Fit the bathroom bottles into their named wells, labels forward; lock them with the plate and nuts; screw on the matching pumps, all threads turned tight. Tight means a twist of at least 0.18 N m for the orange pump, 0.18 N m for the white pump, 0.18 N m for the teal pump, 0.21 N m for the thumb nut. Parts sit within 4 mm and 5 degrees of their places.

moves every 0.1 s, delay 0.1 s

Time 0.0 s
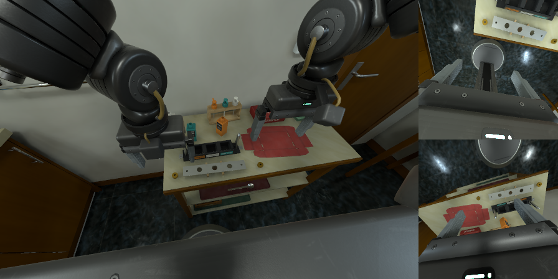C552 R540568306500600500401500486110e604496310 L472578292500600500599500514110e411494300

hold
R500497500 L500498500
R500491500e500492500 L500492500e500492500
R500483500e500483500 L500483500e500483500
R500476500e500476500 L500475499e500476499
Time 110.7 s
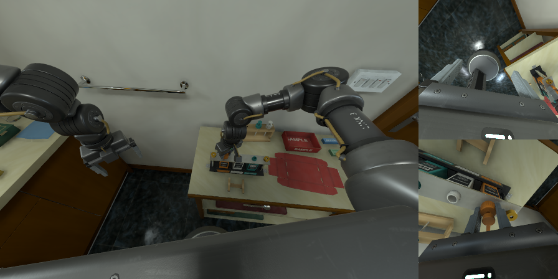C552 R518650342495599512410500456031e577557338 L422612309500600500581500559110e370518289

hold
hold
hold
R500500499500500500513
hold
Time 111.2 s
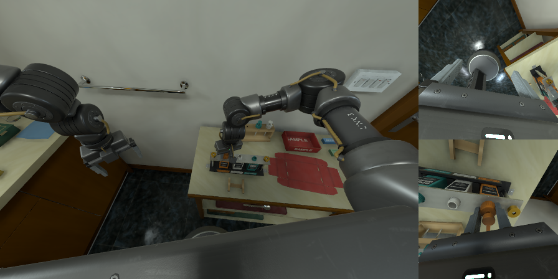C552 R518650342497599512405500470031e575557338 L422612309500600500581500559110e370518289

hold
R500499500
hold
hold
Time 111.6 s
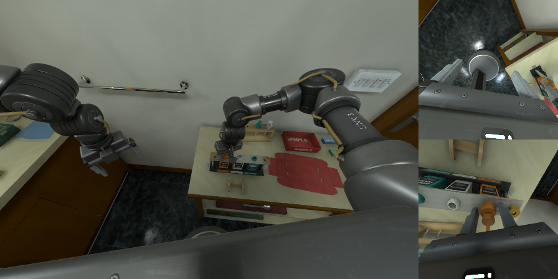C552 R518649342497599512405500470044e575557338 L422612309500600500581500559110e370518289

R500495500500495500500
R500484500500486499500
R500474500499473499500
R500469499499461499500e511471499
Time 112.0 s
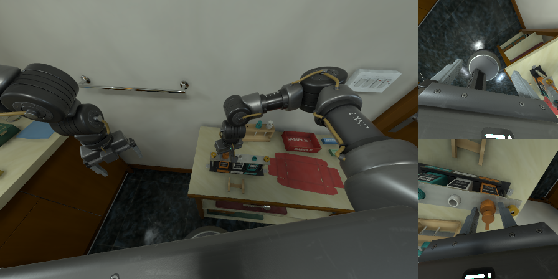C552 R518647342496599512407501463044e576555338 L422612309500600500581500559110e370518289

R500475499498453499500
R500486499498449499500
R500497499498447498500
R500499500499446498500
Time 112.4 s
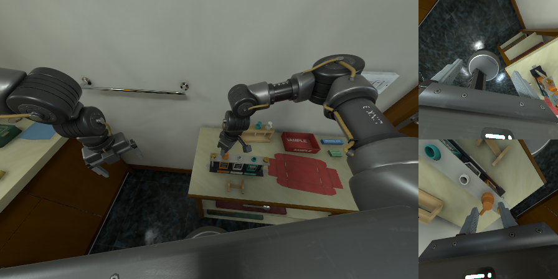C552 R518639342492599506444501417044e579548338 L422614309500600500581500559110e370520290

R499500500500446498500e495492500
R500500499500446498500
R500500499500446498500
R500499500500446498500e488489501
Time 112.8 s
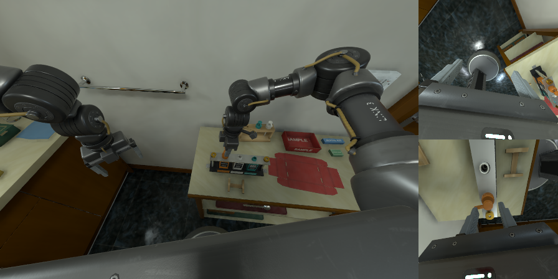C552 R518638341493600500513501401044e578544338 L422612309500600500581500559110e370518289

R500500500501446498500
R501500500501446498500
R500504500502443499500
R500509500502439499500e486494501
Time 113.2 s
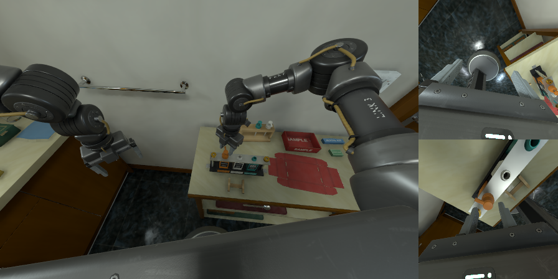C552 R518638341497600496576500435044e574541338 L422613309500600500581500559110e370519289

R501516500502436500500e485497501
R501523500502433500500
R500524500502440500500
R500522500502452500500
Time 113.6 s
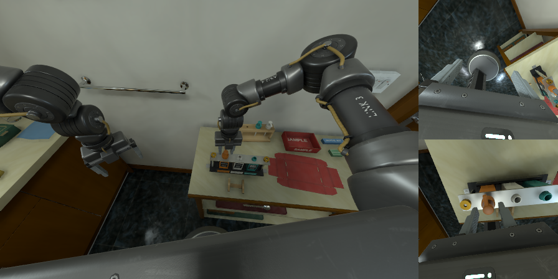C552 R518644341500600498599500515044e568540339 L422613309500600500581500559110e370519290

R500514500501469501474
R501507500501486501500
hold
R500500499
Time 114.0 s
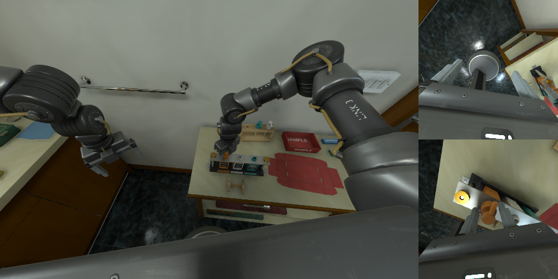C552 R518650341500600500581500559042e566543339 L422613309500600500581500559110e370519289

R500499499500500500500
hold
R500499499500505500500
R500499500500515500500
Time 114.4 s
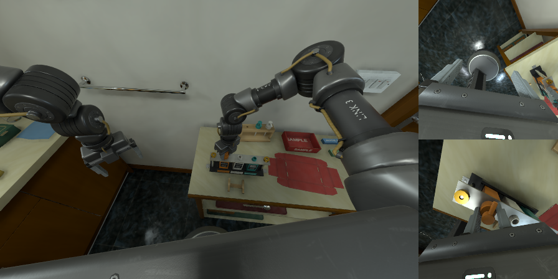C552 R518650341500600500581500559032e566543339 L422613309500600500581500559110e370519289

R500500500500530500500e500504500
R500500500500547500500
R500500499500559500500
R500500499500564500500
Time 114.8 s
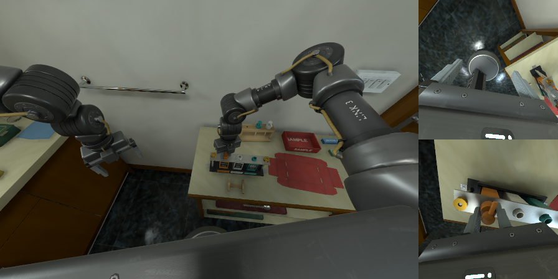C552 R518650341500600500597500526032e567544339 L422613309500600500581500559110e370519289

R500500499500565500500e505510500
R500500499500565500500
R500500499500565500500
R500500499500564500500
